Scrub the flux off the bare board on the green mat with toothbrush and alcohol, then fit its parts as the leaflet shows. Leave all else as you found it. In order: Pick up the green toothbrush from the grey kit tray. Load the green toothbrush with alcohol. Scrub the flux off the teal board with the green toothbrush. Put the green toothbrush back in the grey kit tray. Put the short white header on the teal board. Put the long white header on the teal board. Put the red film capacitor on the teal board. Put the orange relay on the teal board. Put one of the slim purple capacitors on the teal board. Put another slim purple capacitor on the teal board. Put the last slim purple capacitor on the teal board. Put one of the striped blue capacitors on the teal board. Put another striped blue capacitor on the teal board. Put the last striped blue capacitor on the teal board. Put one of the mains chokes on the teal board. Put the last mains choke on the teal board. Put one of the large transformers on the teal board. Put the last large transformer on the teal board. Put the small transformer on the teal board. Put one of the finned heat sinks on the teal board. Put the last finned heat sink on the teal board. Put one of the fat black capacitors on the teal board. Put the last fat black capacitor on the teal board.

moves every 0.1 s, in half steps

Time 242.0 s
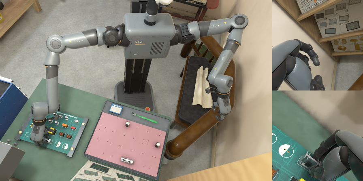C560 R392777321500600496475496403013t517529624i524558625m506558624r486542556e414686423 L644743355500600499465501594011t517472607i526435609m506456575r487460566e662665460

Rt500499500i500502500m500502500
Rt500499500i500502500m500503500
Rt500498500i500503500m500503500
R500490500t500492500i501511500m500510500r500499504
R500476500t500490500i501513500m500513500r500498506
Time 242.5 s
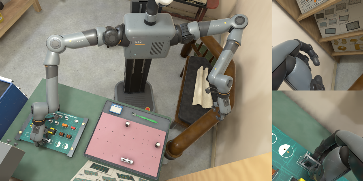C560 R392776321500600496475496403026t517524624i525567625m506566624r487542559e414686423 L644743355500600499465501594011t517472607i526435609m506456575r487460566e662665460

R504452501t500493500r500498507
R516438497t500498500r500499506
R543436491502500499500r500500504
R573448486
R592466480r500500501
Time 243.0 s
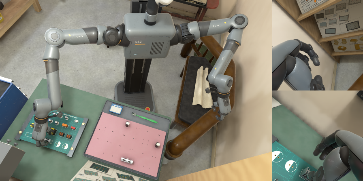C560 R403762318500600497475497403038t517520624i526574625m506574624r487540566e414678426 L644743355500600499465501594011t517472607i526435609m506456575r487460566e662665460

R602488479502502499500
R604498476
R602500477
R602500477500500500500
R602500479e512524465
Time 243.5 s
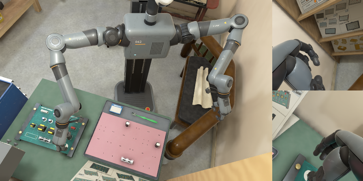C560 R431761312500600498473498404038t517520624i526574625m506574624r487540566e415683421 L644743355500600499465501594011t517472607i526435609m506456575r487460566e662665460

R604500478
R604500478500500500500
R602500479502502499500
R602498477
R604500476
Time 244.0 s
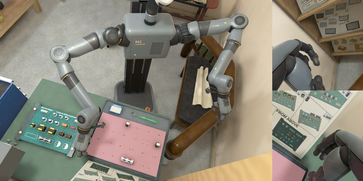C560 R459761306500600498472498404038t517520624i526574625m506574624r487540566e420692409 L644743355500600499465501594011t517472607i526435609m506456575r487460566e662665460

R602500479e538532446
R602500479e543528445
R602500479500502500500e550528445 Le503504501
R602500479
R602500477
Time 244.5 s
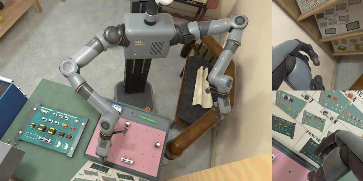C560 R487761299500600499472499404038t517520624i526574625m506574624r487540566e433701395 L644743355500600499465501593011t517472607i526435609m506456575r487460566e662665460

R604504478502500499500
R598508480
R586520481e567518460
R567532485e556518472
R543536491e541518483
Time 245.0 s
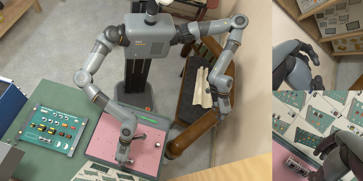C560 R510766294500600500472500404038t517520624i526574625m506574624r487540566e451707383 L644743355500600499465501594011t517472607i526435609m506456575r487460566e662665460

R520534496
R506520498
hold
hold
hold
R508522500500502500500t500505500i499493499m500495500
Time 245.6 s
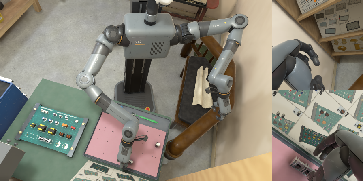C560 R511770294500600500472500404038t517520624i526574625m506574624r487540566e454709382 L644743355500600499465501594011t517472607i526435609m506456575r487460566e662665460

R516544497
R514546498t500505500i499494500m500495500
R506534498498500501500t500504500i500496500m500495500
R500522500t500504500i500496500m500495500
R498512501t500504500i500495500m500495500
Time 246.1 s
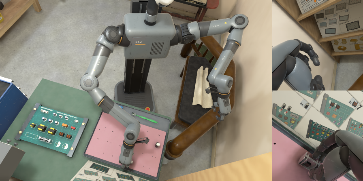C560 R513779293500600499471499404022t517527624i525565625m506566624r487540566e458714382 L644743355500600499465501594011t517472607i526435609m506456575r487460566e662665460

R500504500500500500500t500504500i500495500m500495500
Rt500505500i500495500m500495500
Rt500505500i500495500m500495500
Rt501500500i500499500m500495500
Rt501504499i500498499m500499499
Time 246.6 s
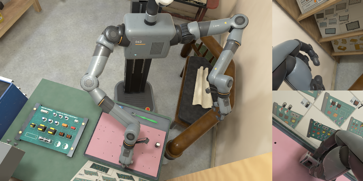C560 R514780293500600499471499404013t516530624i525559625m506559625r487540566e458714382 L644743355500600499465501594011t517472607i526435609m506456575r487460566e662665460

Rt501510497i500495498m500498498r500500499
Rt501517495i499493497m500496497r500500497
Rt501517495i499491497m500493497
R500498500t502516495r500500497
R498490501r500500497
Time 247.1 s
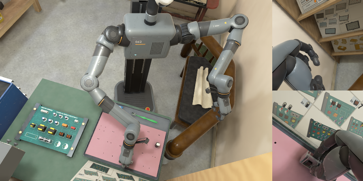C560 R514780293500600499471499404010t516532623i525559625m506559624r487540563e458714382 L644743355500600499465501594011t517472607i526435609m506456575r487460566e662665460

R498482501r500500497
R500466500r500500497
R498452501e488476495
R481440506r500501497e471468501
R459436511e453466511
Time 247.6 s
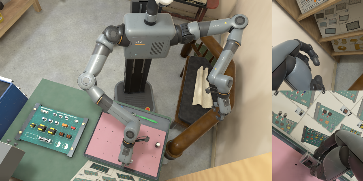C560 R512770294500600499471499404010t516532623i525559625m506559624r487540559e454709382 L644743355500600499465501593011t517472607i526435609m506456575r487460566e662665460

R429450516e436470524
R408468520r500501499e427474535
R396486524e426478544 Le500502500
R396496524e429476549
R395500525 Le503504501
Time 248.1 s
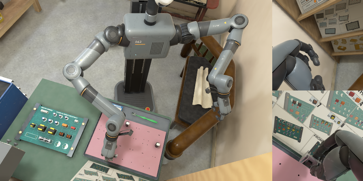C560 R488762299500600499471499404010t516532623i525559625m506559624r487542557e436702392 L644743355500600499465501594011t517472607i526435609m506456575r487460566e662664460

R395500525
R395500525502498499500
R395500525
R394500523
R396500524
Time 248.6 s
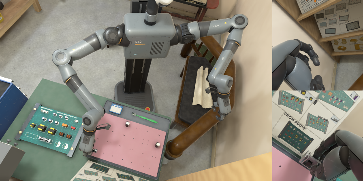C560 R460762306500600500472500404010t516532623i525559625m506559624r487542557e422694407 L644743355500600499465501594011t517472607i526435609m506456575r487460566e662666460

R395498525
R395500525
R396500524
R396500524
R396500524
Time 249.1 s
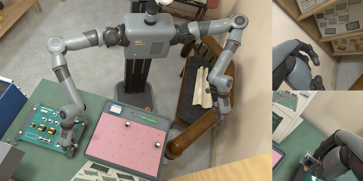C560 R432762313500600500472500404010t516532623i525559625m506559624r487542557e415685420 L644743355500600499465501594011t517472607i526435609m506456575r487460566e662666460

R395500525502500499500
R393498525
R396498524
R394500523
R395500525
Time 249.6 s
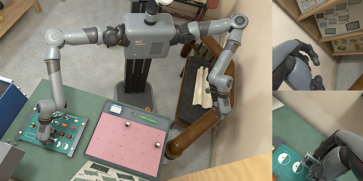C560 R403762319501600500472501404010t516532623i525559625m506559624r487542557e414679426 L644743355500600499465501594011t517472607i526435609m506456575r487460566e662666460

R395500525
R396500524e503494495
R398508523e502506487
R402520522
R426542519503500501500
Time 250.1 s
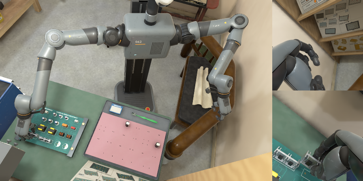C560 R376764326501600500472500404010t516532623i525559625m506559624r487542557e414681425 L644743355500600499465501594011t517472607i526435609m506456575r487460566e662665460

R449550512
R475548506
R492534500
R500516500
hold
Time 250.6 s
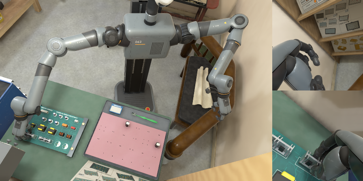C560 R368775328500600501472501404010t516532623i525559625m506559624r487542557e415689421 L644743355500600499465501594011t517472607i526435609m506456575r487460566e662665460

Rt503515496r500501500
R500500500
R500502500500498500500
R503504501496496499500
R503506503493496498500
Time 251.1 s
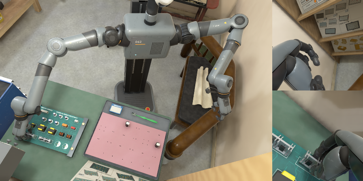C560 R369775328500600500473500404010t517532624i525559625m506559624r486543557e415689421 L644743355500600499465501594011t517472607i526435609m506456575r487460566e662665460

R501506504
R499506503
R500504500
R500504500
R500504500
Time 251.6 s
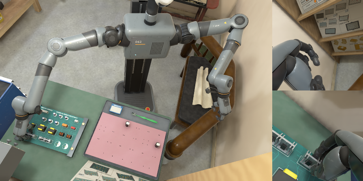C560 R369777328501600498474498403010t517532624i525559625m506559624r486543557e415690421 L644743355500600499465501594011t517472607i526435609m506456575r487460566e662665460

hold
hold
R498500501
hold
R500500500
Rt502512497i499493498m500496499
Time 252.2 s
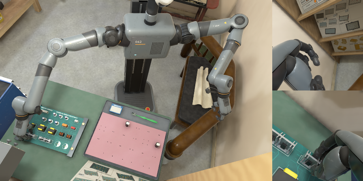C560 R369777328501600498474498403010t517532624i525559625m506559624r486543557e415690421 L644743355500600499465501594011t517472607i526435609m506456575r487460566e662665460

R500502500t500504499i500498499m500498499
R500504500t500499500i500501500m500501500
R500504500t500499500i500501500
Rt500499500i500502500m500502500
Rt500498500i500502500m500503500
R500500500t500495500i501506500m500506500r500499501
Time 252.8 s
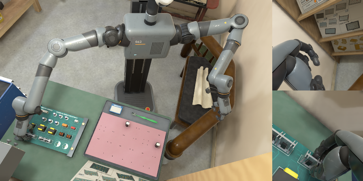C560 R369778328501600498474498404016t516529624i525562625m506562624r486543557e415691421 L644743355500600499465501594011t517472607i526435609m506456575r487460566e662665460

R500488500t500490500i501511500m500511500r500499505
R503474501t500487500i501514500m500514500r500497506
R507452502t500491500r500498506
R518434503r500499505
R548434506
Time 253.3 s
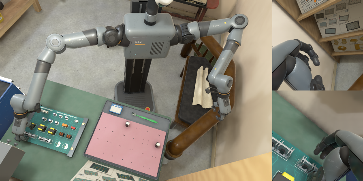C560 R370768328501600498474498404044t516516624i526577625m506577624r487540564e414684424 L644743355500600499465501594011t517472607i526435609m506456575r487460566e662665460

R581448512500500500500
R602470518r500500501
R608488518
R614500517
R614504517
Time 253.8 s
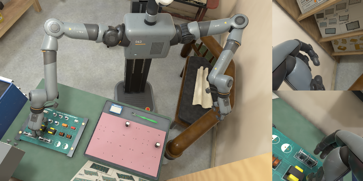C560 R396761332500600498474498404045t516516624i526577625m506577624r487540566e414669435 L644743355500600499465501594011t517472607i526435609m506456575r487460566e662665460

R612502517
R612500517500502500500
R612500517
R612502517
R610500516
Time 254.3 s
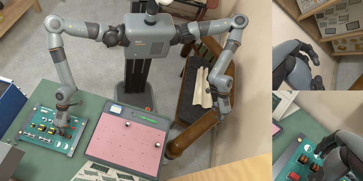C560 R427761337500600498473498404045t516516624i526577625m506577624r487540566e415666436 L644743355500600499465501594011t517472607i526435609m506456575r487460566e662665460

R610500516
R610500518
R610500518502502499500
R612502517
R610502518e501550458
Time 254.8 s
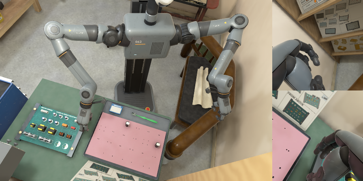C560 R457761341500600499472499404045t516516624i526577625m506577624r487540566e413674431 L644743355500600499465501594011t517472607i526435609m506456575r487460566e662665460

R610500516
R612500515
R610500518
R612500515
R611502513e542578426
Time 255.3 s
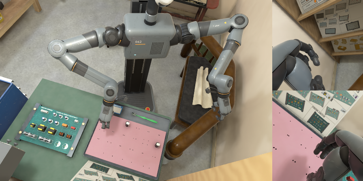C560 R487761346500600499472499404045t516516624i526577625m506577624r487540566e417693416 L644743355500600499465501594011t517472607i526435609m506456575r487460566e662665460

R609508514500502500500e554576424
R595518514e558570436
R576530514e550558453
R547536510502500499500 Le500500500
R523536507
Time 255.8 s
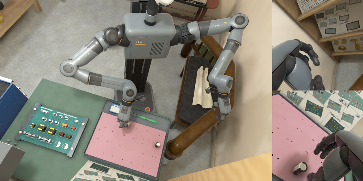C560 R510767349500600499471499404045t516516624i526577625m506577624r487540566e430709401 L644743355500600499465501594011t517472607i526435609m506456575r487460566e662665460

R508522504
R501508502
hold
hold
R510520497500502500500t500504500i500497500m500498500
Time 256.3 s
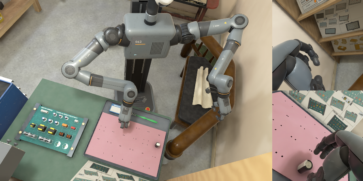C560 R511770349500600499471499404045t516516624i526577625m506577624r487540566e431711401 L644743355500600499465501594011t517472607i526435609m506456575r487460566e662665460

R517540495t500506500i499495500m500495500
R511544496500502500500t500506500i499495500
R504532499500502500500t500506500i499494500m500495501
R501522502t500505500i499494500m500495501
R501512502t500505500i499494500m500495500
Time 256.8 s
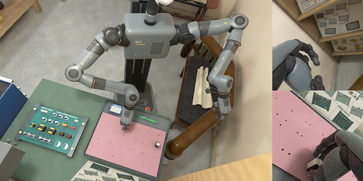C560 R513778349500600500469500405029t516524624i526569625m506570625r487540566e435717400 L644743355500600499465501594011t517472607i526435609m506456575r487460566e662665460

Rt500505500i499494500m500494500
Rt500505500i499494500m500494500
Rt500506500i499494500m500494500
Rt500501499i500499499m500494499
R498500501t501508497i500496498m500497498
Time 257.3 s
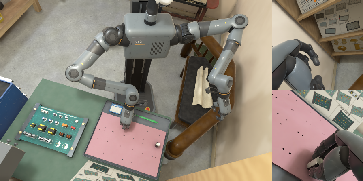C560 R513779349500600500469500405019t516527625i525563625m506563626r487540566e435717400 L644743355500600499465501594011t517472607i526435609m506456575r487460566e662665460

Rt502514496i499494498m500495497r500500497
hold
Rr500500497
R500498500i499493498r500500497
R500492500t501512497r500500497
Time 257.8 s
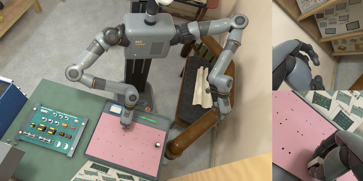C560 R513779349500600500469500405017t517529624i525563625m506563625r487540563e435717400 L644743355500600499465501594011t517472607i526435609m506456575r487460566e662665460

R500484500
R500468500r500500497
R497454499
R483440493e481462500
R465436488r500501498 Le500500500
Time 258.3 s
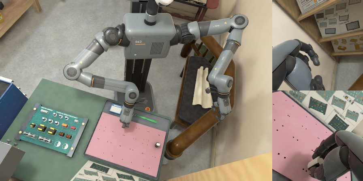C560 R512769348500600500469500405017t516529624i525563625m506563625r487540559e433712400 L644743355500600499465501593011t517472607i526435609m506456575r487460566e662666461

R438448475500498500500t502513497m500494498
R416468467r500501499
R405484463r500502499
R404494461t502514496i499492498m500493497
R404498461500500500500t502516495i499491497e468442544
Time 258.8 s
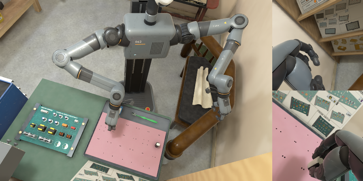C560 R490762340500600500470500405017t516529624i525563625m506563625r486543556e420698411 L644743355500600499465501594011t517472607i526435609m506456575r487460566e662665460

R402498461m500492497
R403500463500498500500t502516495
R403500463
R402498461
R402498461500500500500
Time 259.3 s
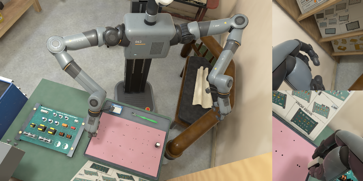C560 R463761329500600500471500404017t516530624i525562625m506563625r486543556e415685421 L644743355500600499465501594011t517472607i526435609m506456575r487460566e662665460

R404500461
R402500461500500500500
R402500461
R402500461
R406510462500498500500
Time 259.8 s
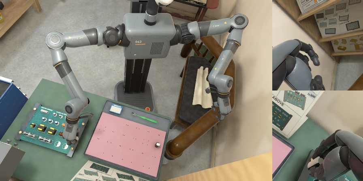C560 R437762319501600501471501404017t516530624i525562625m506563625r486543556e414682423 L644743355500600499465501594011t517472607i526435609m506456575r487460566e662665460

R411522465
R431540473e505520484
R457550482
R478544490
R493534498
